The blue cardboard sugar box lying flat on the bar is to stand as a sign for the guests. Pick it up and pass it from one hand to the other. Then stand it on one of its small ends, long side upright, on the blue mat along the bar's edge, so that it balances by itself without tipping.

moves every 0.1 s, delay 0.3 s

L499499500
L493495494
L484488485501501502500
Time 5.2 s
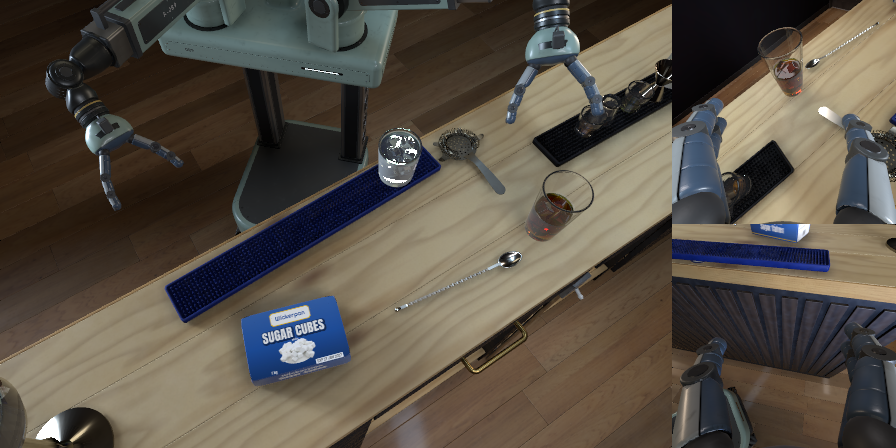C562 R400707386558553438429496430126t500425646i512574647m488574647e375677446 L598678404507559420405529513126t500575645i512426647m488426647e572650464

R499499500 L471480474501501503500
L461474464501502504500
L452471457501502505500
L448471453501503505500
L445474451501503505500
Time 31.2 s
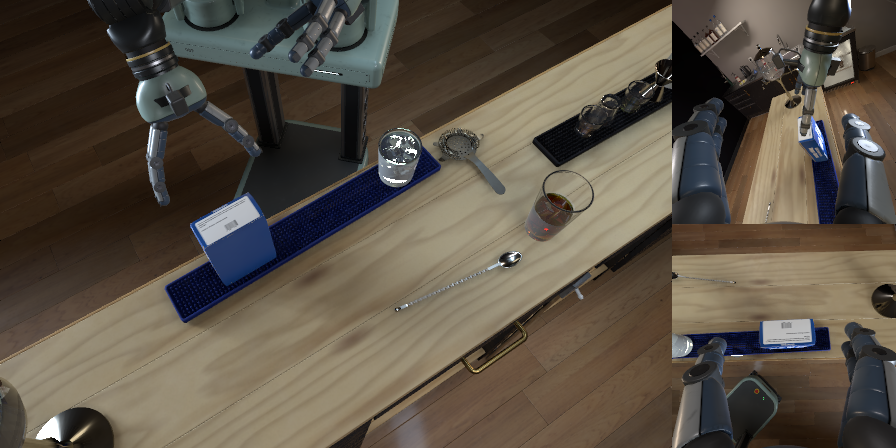C562 R450646351529583453416498445126t500425646i512574647m488574647e430608401 L479616376433527431450553569126t500575646i512426647m488426647e515616436

hold
hold
hold
hold
hold
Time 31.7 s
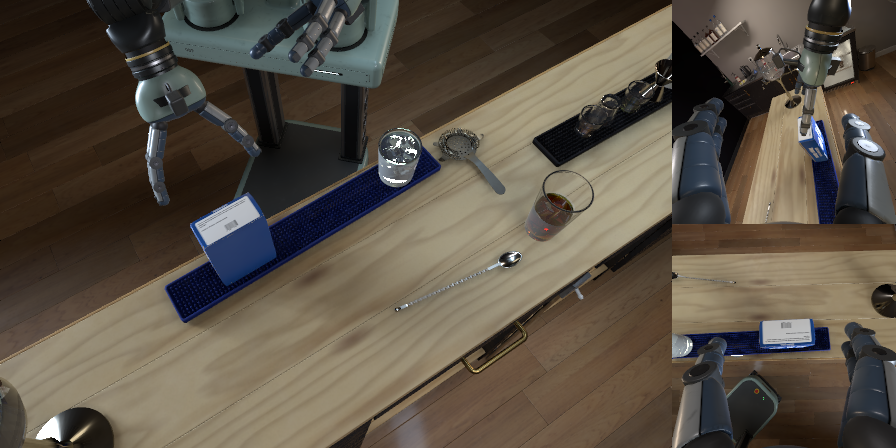C562 R450646351529583453416498445126t500425646i512574647m488574647e430608401 L479616376433527431450553569126t500575646i512426647m488426647e515616436

hold
hold
hold
hold
hold
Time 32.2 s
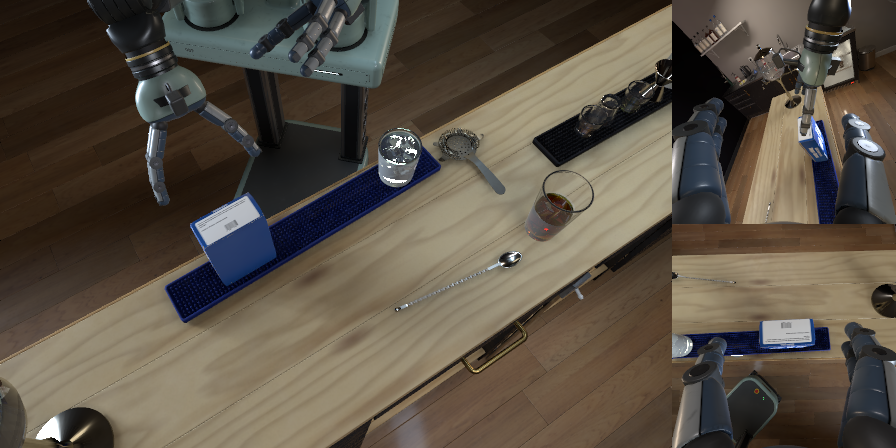C562 R450646351529583453416498445126t500425646i512574647m488574647e430608401 L479616376433527431450553569126t500575646i512426647m488426647e515616436

hold
hold
hold
hold
hold
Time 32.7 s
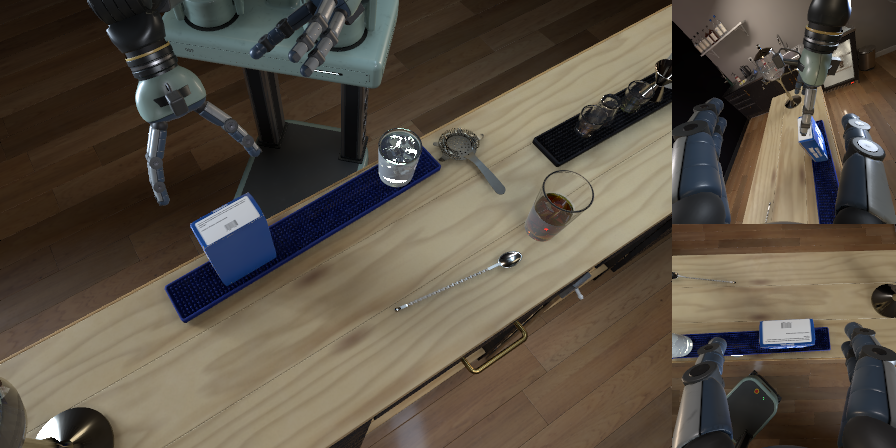C562 R450646351529583453416498445126t500425646i512574647m488574647e430608401 L479616376433527431450553569126t500575646i512426647m488426647e515616436

done
